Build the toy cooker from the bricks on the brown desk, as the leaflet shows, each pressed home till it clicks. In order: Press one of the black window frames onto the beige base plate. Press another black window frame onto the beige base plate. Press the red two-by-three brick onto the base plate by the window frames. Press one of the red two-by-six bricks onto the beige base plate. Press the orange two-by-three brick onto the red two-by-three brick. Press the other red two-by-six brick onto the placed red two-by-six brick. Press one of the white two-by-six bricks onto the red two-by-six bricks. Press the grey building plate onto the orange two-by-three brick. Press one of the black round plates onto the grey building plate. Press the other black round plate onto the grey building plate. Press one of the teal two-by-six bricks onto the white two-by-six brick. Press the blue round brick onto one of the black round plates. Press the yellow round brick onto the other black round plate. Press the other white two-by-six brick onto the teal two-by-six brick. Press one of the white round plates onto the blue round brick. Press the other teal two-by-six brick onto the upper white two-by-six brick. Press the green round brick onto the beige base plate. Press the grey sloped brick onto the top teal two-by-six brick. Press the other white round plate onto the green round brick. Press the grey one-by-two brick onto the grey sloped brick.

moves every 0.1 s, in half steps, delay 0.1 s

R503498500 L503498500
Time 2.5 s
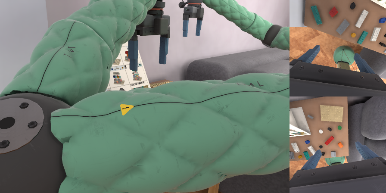C519 R558521538500600500566500575110e671519556 L504532404500600500566500575110e476529293

L503496485500498500500e504494489
L501496460500496500500e515474455
R503496497 L502496426500488500500e529468412
L503498392500476500500
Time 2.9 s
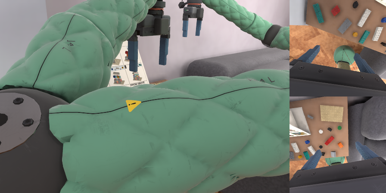C519 R558522538500600500566500575110e671519556 L503532398500600500565500576110e477526288

L508496370500468500500
L513496361500464500500
L523496363500462500500
L530498375500466500500
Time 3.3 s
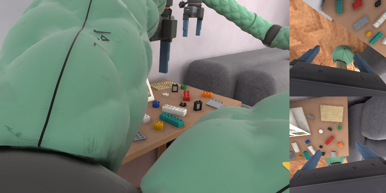C519 R558521537500600500566500575110e671519556 L505532372500600500546500589110e492521258

L531496395500474500500
L526496427499486498500
L516498459499494498500
L507498487
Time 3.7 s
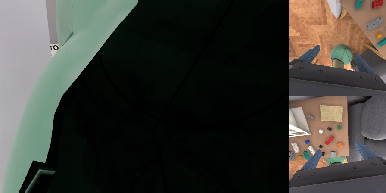C519 R559521538500600500567500575110e671519556 L511532352500600500531500595110e512515233

hold
hold
hold
hold
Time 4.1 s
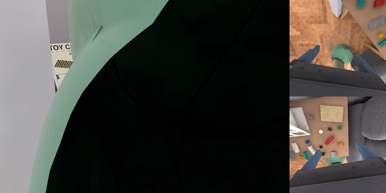C519 R558521538500600500566500575110e671519556 L511532351501600500530500595110e514515231

hold
L504494499
hold
hold
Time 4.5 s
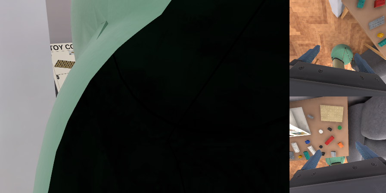C519 R558521538500600500566500575110e671519556 L511531351500600500530500595110e514514231

hold
B500502500
B500511500
B500525500
B500538500
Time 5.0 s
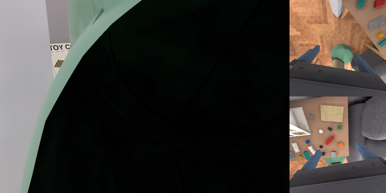C519 R558521537500600500566500575110e670519555 L511531350500600500530500595110e513514230

L495502491 B500545500
B500549500
B500545500
B500538500
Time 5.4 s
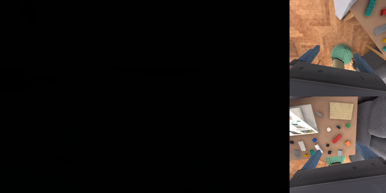C519 R545521523500600500566500575110e658519542 L498532336501600500530499595110e502514217

B500524500
hold
hold
hold
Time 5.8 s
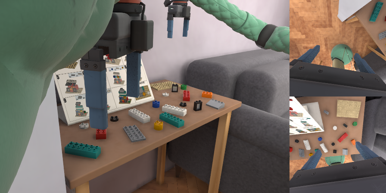C519 R538521515500600500566499575110e652519534 L491531328501600500530499595110e493515210

hold
hold
hold
hold
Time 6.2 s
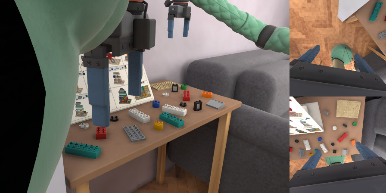C519 R538521515500600500566500575110e651519534 L491531329500600500530500595110e494514209

hold
R506516508500502500460e506496501
R506536513500508500460e523484502 Le495498504
R507564525500524500460e538472503
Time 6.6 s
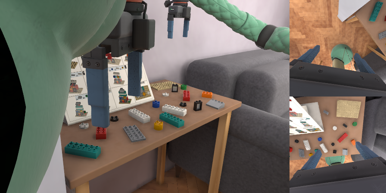C519 R538523516500600500567500574110e652519534 L491531329500600500530500595110e494514209

R509588534500542500500e545472502
R511604542500554503500e542498502
R512610544500558503500 Le492500506
R512610544501558502460
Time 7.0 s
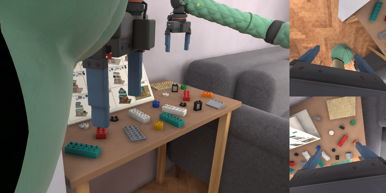C519 R540540522501600500584500554100e662514534 L491531329500600500530500595110e494516209

R512610544501558502468
R513612541500554500500
R508600535500546500500
R505580522501528502500
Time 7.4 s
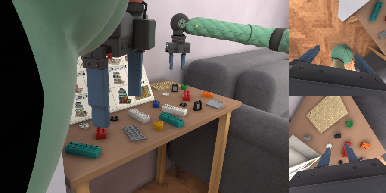C519 R542564531500600500599500515046e667523535 L491531329500600500530500595110e494514209

R506558511 L502498499
R505528503
R503506500500500500500
hold
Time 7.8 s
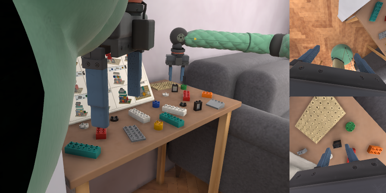C519 R543577535500600500600500503046e669528534 L491531329500600500530500595110e495514209

hold
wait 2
R503496500
R503494500
hold
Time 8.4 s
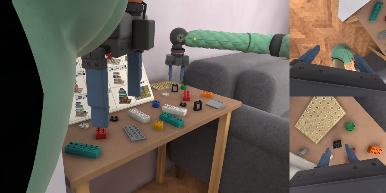C519 R542577535500600500600500503046e669528534 L491531329500600500530500595110e494514209

hold
hold
R500512497
R499526496
R500538497498500501500
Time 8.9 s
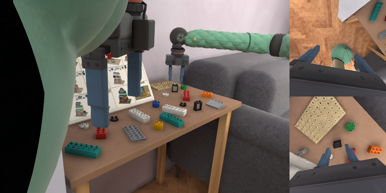C519 R542578534500600500600500503046e669529534 L491531329500600500530500595110e495514209

R502542499
R503538500
R502528499
R502514499
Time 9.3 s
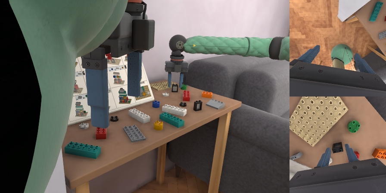C519 R542586534500600499600500503046e669532534 L491531329500600500530500595110e494514209

R502504499
hold
hold
R503496500501500502460
R503496500501500502460
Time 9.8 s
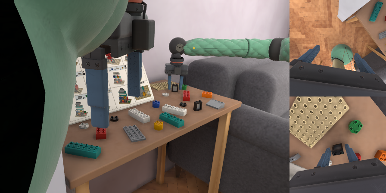C519 R542589534500600500600500503046e669533534 L491531329500600500530500595110e495514209

R503498500500500500460
hold
R501490502
R501478502
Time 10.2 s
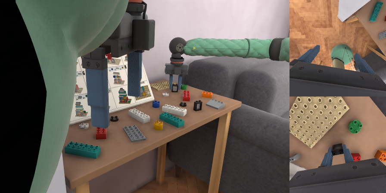C519 R542588534500600500600500503031e669533534 L491531329500600500530500595110e495514209

R495468504500494500500
R488468510500486500500
R474474519500474500500
R463478527500464500500
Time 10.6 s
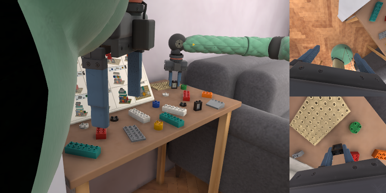C519 R541583535500600500600500507031e667531534 L491531329500600500530500595110e495514209

R452484533501458502500
R446490538501454502500
R448498537501456502500
R460506530501466502500
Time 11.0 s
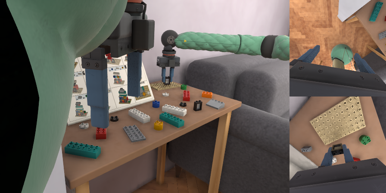C519 R531580542500600500593500536031e657530534 L491531329500600500530500595110e494514209

R474514521501478502500
R489518512
R498516504
R503508500500500500500
